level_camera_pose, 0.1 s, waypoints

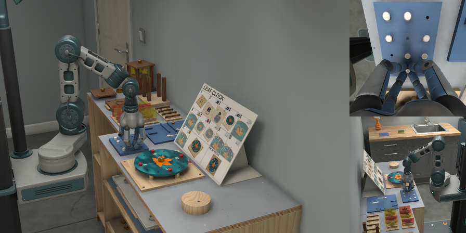R -182 849 1772, 0 100 0, 94 0 -35, 13, tips 0 -17 157, 16 0 157, 0 16 157, -16 0 158. Base. Camera 871, 0 38 93, 100 0 0
R454712693500600500594500465013t500500500i500500500m500500500r500500500 B500500500

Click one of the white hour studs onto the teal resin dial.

R454712693500600500593500464000t500503500i496500500m500496500r504500500
